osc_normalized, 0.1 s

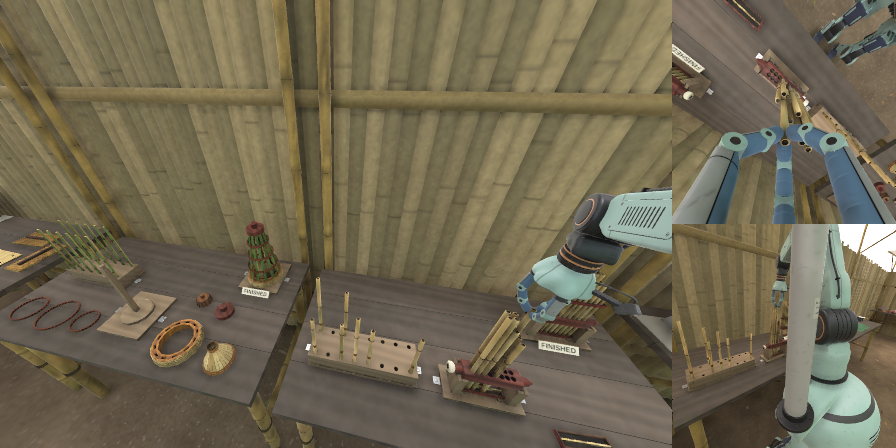R 454 -161 403, 0 3 -100, -21 98 3, 5, tips 0 -9 146, 10 6 146, -10 6 146. Base. Head 11 34. Camera 57 227 854, 82 16 -56, 19 -98 0

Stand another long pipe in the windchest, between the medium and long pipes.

[0.001, 0.000, -0.073, 0.000, 0.000, 0.000, 0.86, 0.000, 0.000, 0.000, 0.000, 0.000, 0.000, 0.000, 0.000, 0.000, 0.000, 0.000, 0.000, 0.000, 0.000]
